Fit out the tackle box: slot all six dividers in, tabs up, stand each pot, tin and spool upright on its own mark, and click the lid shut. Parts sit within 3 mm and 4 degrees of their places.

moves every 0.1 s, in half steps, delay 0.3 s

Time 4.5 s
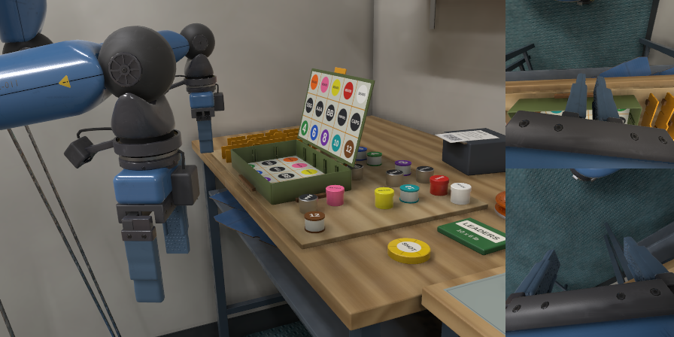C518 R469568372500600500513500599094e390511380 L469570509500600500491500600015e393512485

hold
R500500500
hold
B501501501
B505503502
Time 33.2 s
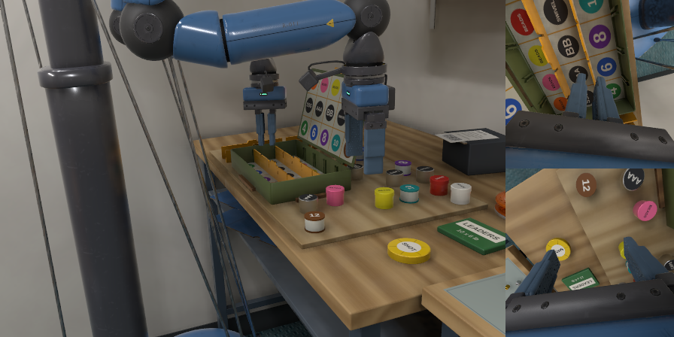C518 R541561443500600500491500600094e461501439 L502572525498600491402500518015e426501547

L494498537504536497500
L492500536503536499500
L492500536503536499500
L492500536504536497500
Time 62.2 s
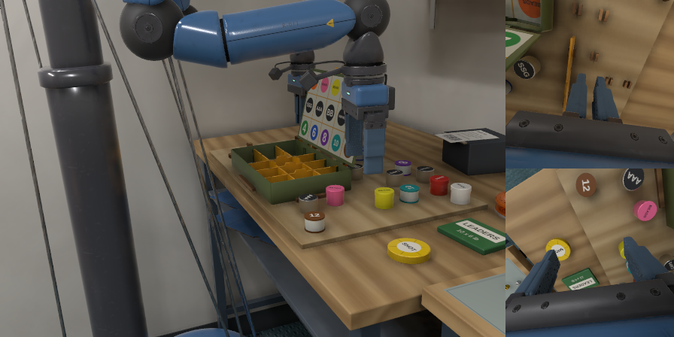C518 R541561443500600500491500600094e461501439 L531573576497600499467500594014e459502547

L508518484
L501524494
L501516498
hold
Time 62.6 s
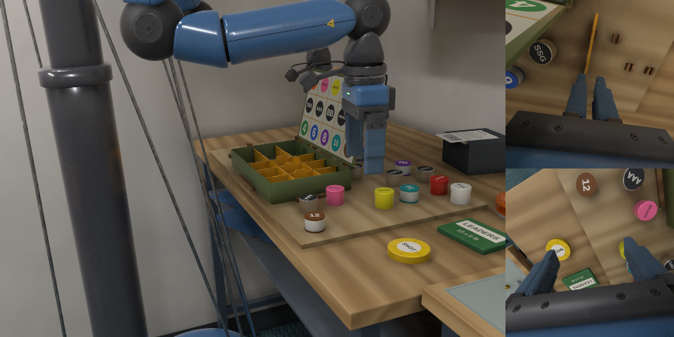C518 R541561443500600500491500600094e461501439 L540574571499600500468500595014e465501548

hold
hold
L500514500
L500530500
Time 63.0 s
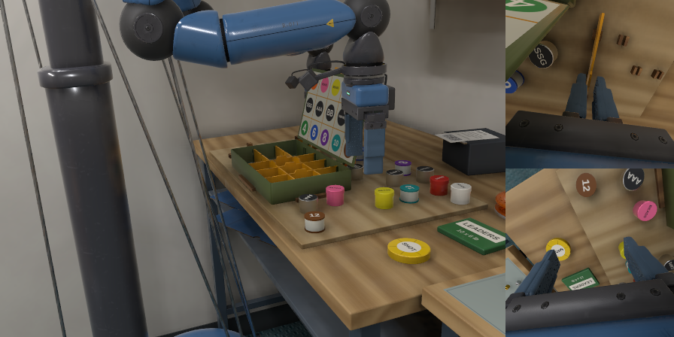C518 R541561443500600500491500600094e461501439 L540578570500600500468500595014e465501548

L502532501
L502526501
L500514500
L498504499
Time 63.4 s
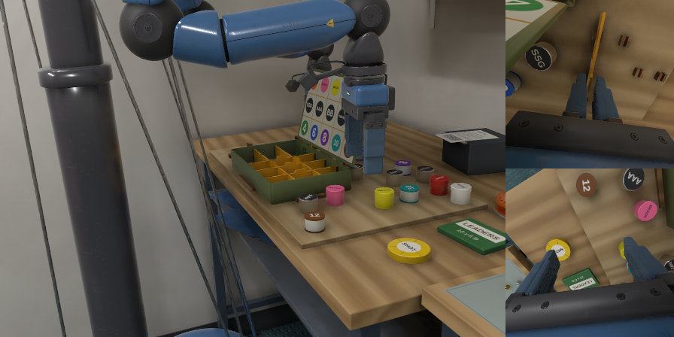C518 R541561443500600500491500600094e461501439 L540581570500600500468500595014e466501548

hold
L498500499500500500486
L500500500
hold
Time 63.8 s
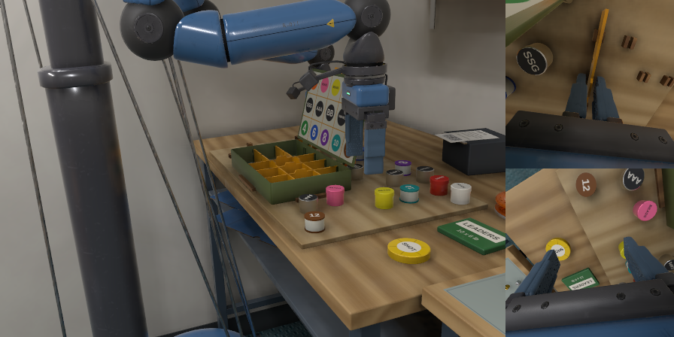C518 R541561443500600500491500600094e461501439 L540585570500600500468500595014e467501549

hold
hold
hold
hold
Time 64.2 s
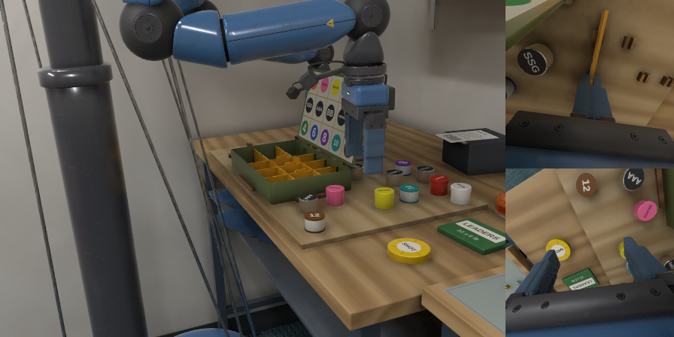C518 R541561443500600500491500600094e461501439 L540585570500600500468500595003e467501549

hold
L500480500
L500458500
L498448504
L494446511
L486450522500496504500
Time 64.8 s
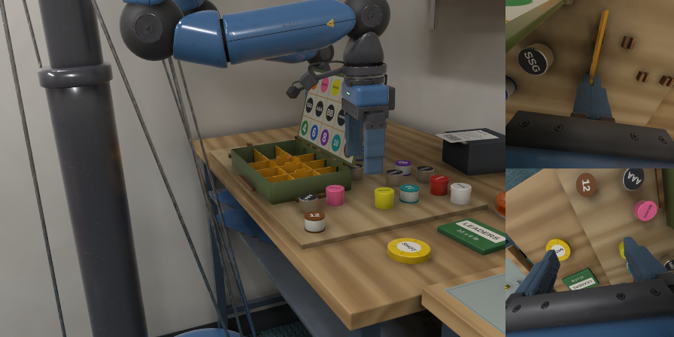C518 R541561443500600500491500600094e461501439 L540583570500600500468500595002e467501549

L476458533499494506500
L464468526498496504500
L451478511499496502500
L434484488
